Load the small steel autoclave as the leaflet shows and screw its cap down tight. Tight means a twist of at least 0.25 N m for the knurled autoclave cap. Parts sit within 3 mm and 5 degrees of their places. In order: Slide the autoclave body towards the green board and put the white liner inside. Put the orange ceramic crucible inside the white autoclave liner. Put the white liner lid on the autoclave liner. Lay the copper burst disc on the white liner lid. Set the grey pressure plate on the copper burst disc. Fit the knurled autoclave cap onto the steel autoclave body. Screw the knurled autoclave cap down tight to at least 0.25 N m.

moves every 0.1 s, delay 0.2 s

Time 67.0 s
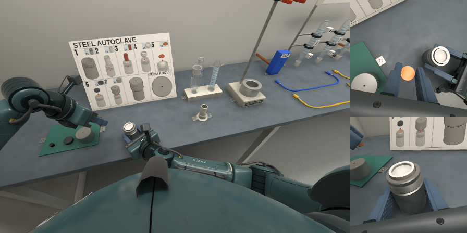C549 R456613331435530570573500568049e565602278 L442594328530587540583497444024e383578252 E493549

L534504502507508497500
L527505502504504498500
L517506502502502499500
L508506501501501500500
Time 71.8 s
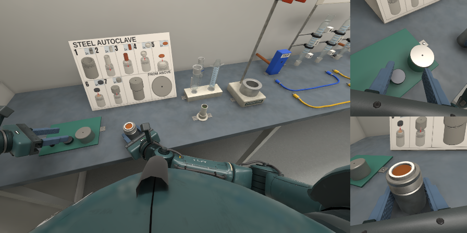C549 R456613331435530570573500568049e565602278 L397604319541567562583500445050e376568210 E493549

hold
hold
L501503501
L502506503
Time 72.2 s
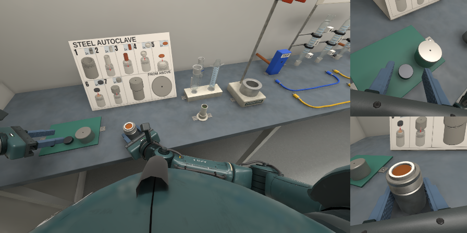C549 R456613331435530570573500568049e565602278 L395605319540567562584501445050e376568210 E493549

L503510506499500500500
L504514507
L504515506
L503514504
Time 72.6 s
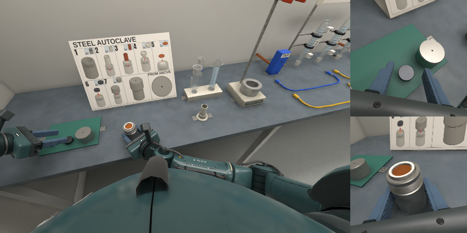C549 R456613331435530570573500568049e565602278 L396609321540568562583500445050e376569212 E493549

L502511502
L500509501
L500506500
L500504500
